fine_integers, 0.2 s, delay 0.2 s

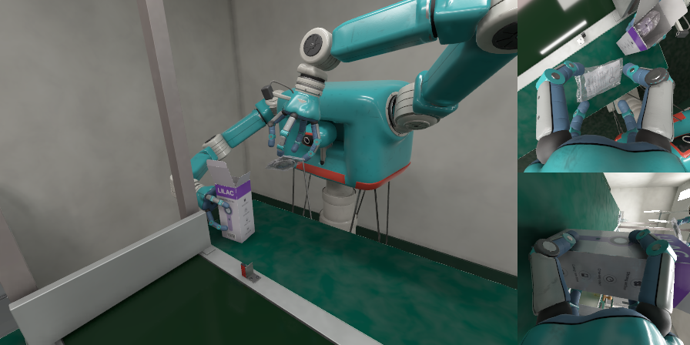R 460 -11 77, -36 91 -21, 61 40 69, 91, tips 0 -52 124, 52 0 124, 0 52 123, -53 0 123. L 386 155 273, 30 -19 -94, 39 -87 30, 72, tips 0 43 123, 43 0 123, 0 -43 123, -42 0 123. Base. Camera 769 593 435, -53 -78 -35, -81 58 -7
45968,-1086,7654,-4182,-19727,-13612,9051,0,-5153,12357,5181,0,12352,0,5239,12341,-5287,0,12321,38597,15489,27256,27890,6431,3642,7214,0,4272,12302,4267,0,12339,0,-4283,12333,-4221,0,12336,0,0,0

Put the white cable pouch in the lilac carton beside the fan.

45727,-182,8046,-4377,-19732,-13705,7591,0,-4124,12339,3581,-200,12252,0,3648,12316,-3592,-200,12222,38841,14500,30574,29865,1405,6361,5749,0,4235,12271,3711,0,12263,0,-3702,12248,-4317,0,12321,-1,-1,3
